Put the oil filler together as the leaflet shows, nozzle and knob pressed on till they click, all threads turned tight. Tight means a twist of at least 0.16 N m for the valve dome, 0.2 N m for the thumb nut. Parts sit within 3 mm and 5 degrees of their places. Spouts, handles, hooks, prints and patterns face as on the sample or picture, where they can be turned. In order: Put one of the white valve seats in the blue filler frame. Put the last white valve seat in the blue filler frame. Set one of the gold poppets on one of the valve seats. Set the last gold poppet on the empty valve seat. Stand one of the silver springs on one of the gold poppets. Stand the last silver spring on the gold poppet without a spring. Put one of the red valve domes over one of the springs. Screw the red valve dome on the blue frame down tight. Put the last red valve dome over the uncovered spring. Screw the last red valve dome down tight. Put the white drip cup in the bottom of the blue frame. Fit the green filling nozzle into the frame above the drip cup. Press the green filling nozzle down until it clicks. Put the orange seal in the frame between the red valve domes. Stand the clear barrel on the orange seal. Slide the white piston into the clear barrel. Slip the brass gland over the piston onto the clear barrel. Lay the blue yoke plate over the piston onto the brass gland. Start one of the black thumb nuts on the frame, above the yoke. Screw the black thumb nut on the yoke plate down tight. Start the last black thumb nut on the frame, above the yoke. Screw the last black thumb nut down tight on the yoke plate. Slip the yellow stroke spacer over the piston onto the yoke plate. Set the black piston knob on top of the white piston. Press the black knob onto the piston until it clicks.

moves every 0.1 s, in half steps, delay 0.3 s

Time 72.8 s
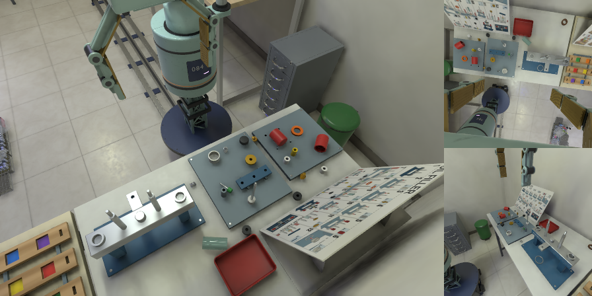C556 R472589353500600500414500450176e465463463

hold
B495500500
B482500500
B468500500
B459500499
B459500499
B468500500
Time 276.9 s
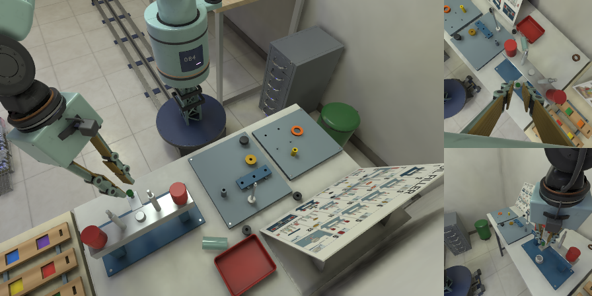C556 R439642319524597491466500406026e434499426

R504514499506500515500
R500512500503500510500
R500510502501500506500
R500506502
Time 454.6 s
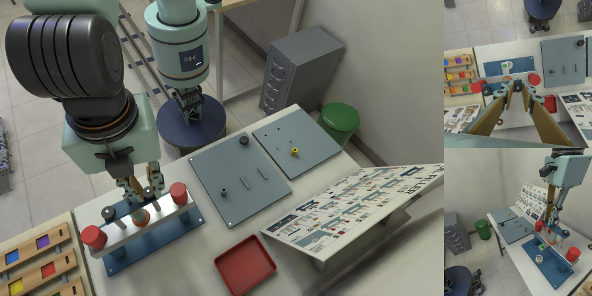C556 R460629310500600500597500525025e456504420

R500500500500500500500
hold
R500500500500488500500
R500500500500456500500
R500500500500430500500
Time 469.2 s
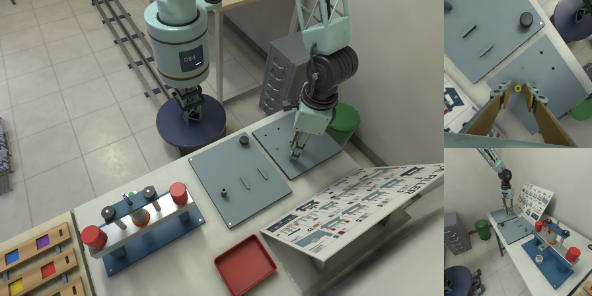C556 R564683371500600500528500596037e521509436

hold
hold
hold
R500498500500500500493
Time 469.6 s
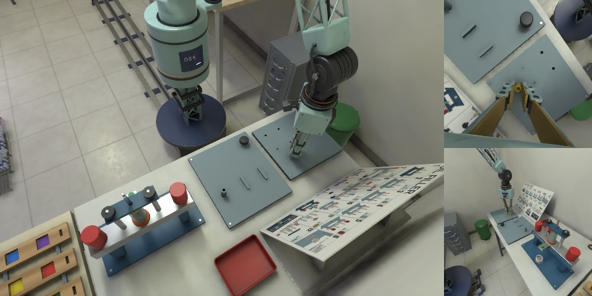C556 R564683371500600500528500596017e521509436

R500492500
R500486500
R496474499
R491462495
R476448485
R459444476
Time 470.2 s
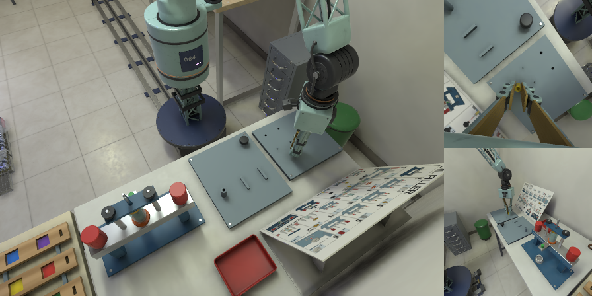C556 R564681371500600500528500596017e520507437

R444440468
R433436460500498500500
R429438458
R425440457502498502500
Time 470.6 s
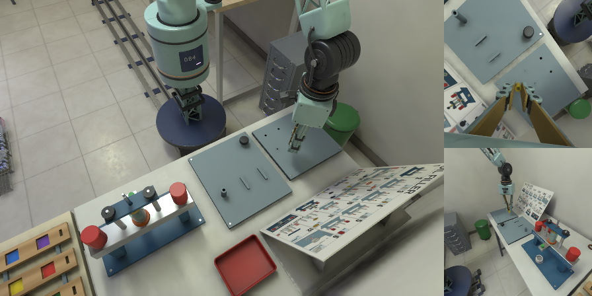C556 R558671368500600499528501596017e514502439

R425442455
R423444455500498502500
R423446455500496502500
R423448455
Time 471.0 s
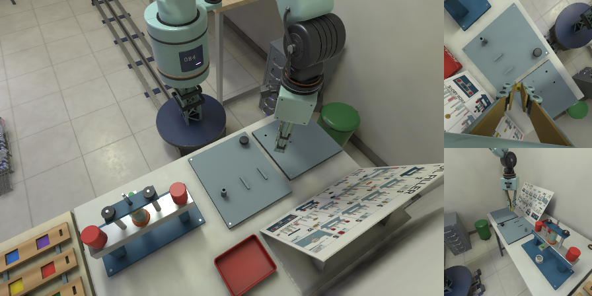C556 R541655358501600500527500596017e499495440

R421446455499498504500
R420448454
R422450453500498502500
R422452453500496502500
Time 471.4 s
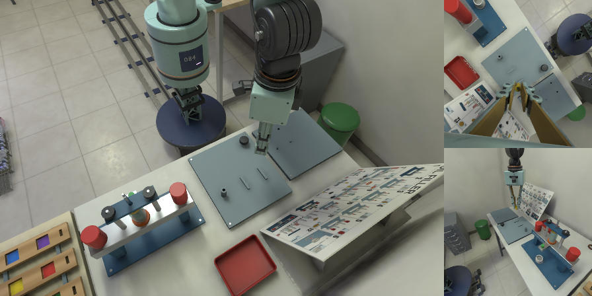C556 R524643348501600500525499597017e487491439

R420452452
R420452452498498502500
R420454452498496502500
R420454452
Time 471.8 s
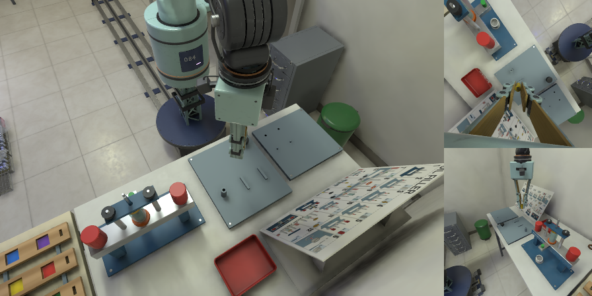C556 R508633339501600500523499597017e480490438

R418456452500498502500
R418458452500498502500
R418458452499498504500
R418460452499498504500
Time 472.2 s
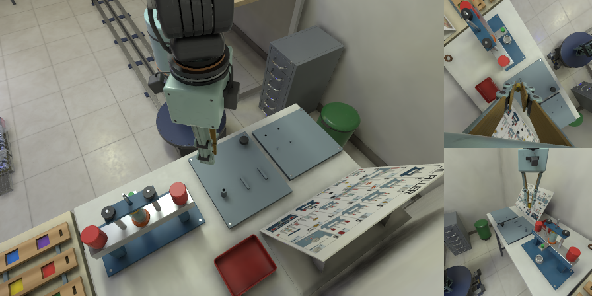C556 R488621327501600500520500598017e468491434

R420464451
R420468452498498502500
R429476458
R437484463
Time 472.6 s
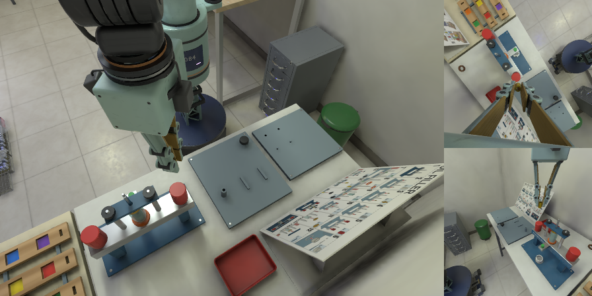C556 R470611317500600501519499598017e459495429

R448496467
R459506474
R474518482
R487526492
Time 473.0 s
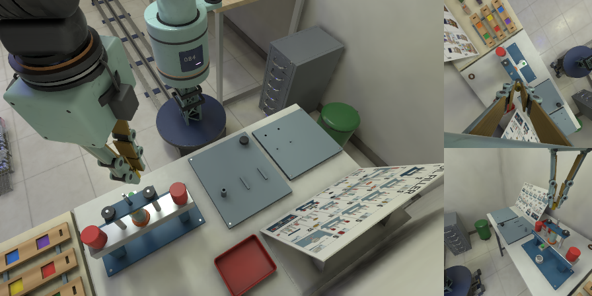C556 R456606309501600500518500598017e453499425

R496526497
R500516500500498500500
R502506500
R502502500500500500500
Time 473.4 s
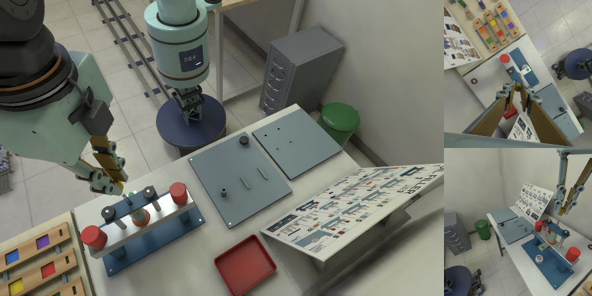C556 R449610305500600500518500598017e450503421

hold
hold
hold
R500500498
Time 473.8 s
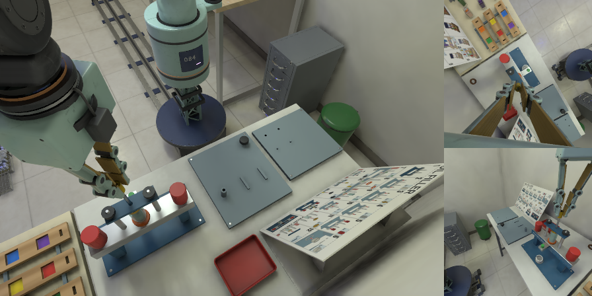C556 R449612305500600500517500598017e450503421

R501504496
R501508494
R503510496
R502510498
R500512500
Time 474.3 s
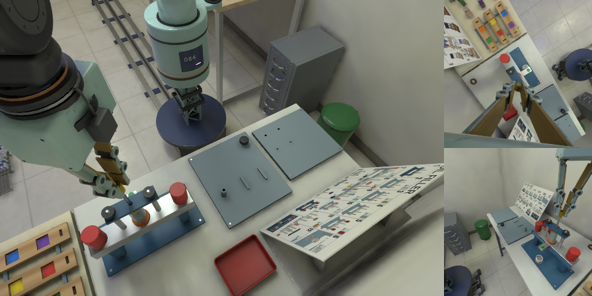C556 R449612304500600500517500598017e450504420

R498512500
R500512500
R500510500
R500512500
